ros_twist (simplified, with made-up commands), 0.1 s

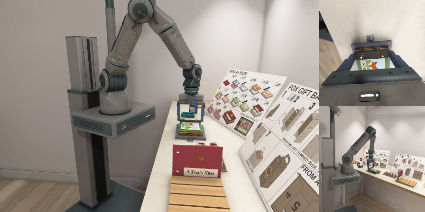R 421 126 52, 2 -8 -100, 92 40 -1, 99. Base. Camera 791 -773 370, -50 83 -26, 86 52 0

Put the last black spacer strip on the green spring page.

twist: {linear: {x: 0.000, y: -0.002, z: -0.013}, angular: {x: 0.16, y: 0.02, z: 0.01}}
gripper: {position: 0.090}
cmd_vel: {linear: {x: 0.000, y: 0.000}, angular: {z: 0.00}}
